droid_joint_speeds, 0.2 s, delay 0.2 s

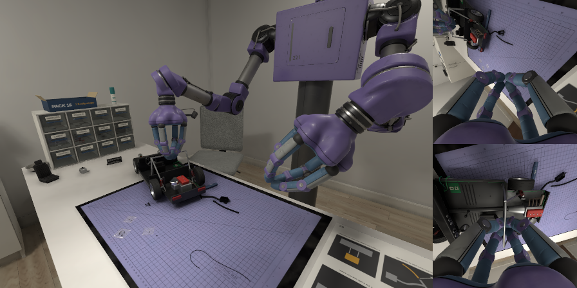R joints 29 9 83 66 -132 20, 665 -293 130, 13 14 -98, 85 49 19, 0, tips 0 -9 179, 7 -1 179, -3 8 179, -10 1 180. L joints 27 4 83 82 -115 20, 681 119 171, 21 -64 -74, -83 28 -47, 8, tips 0 14 179, 13 0 179, 0 -14 178, -13 0 179. Camera 1080 288 390, -72 -62 -31, -65 76 -3

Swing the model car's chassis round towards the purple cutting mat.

[0.00, -0.01, -0.04, -0.05, 0.06, -0.05, 1.00, 0.000, 0.000, 0.000, 0.000, 0.000, 0.000, 0.000, 0.000, 0.000, 0.000, 0.000, 0.000, 0.00, 0.00, -0.01, 0.00, 0.00, 0.00, 0.96, 0.000, 0.000, 0.000, 0.000, 0.000, 0.000, 0.000, 0.000, 0.000, 0.000, 0.000, 0.000]
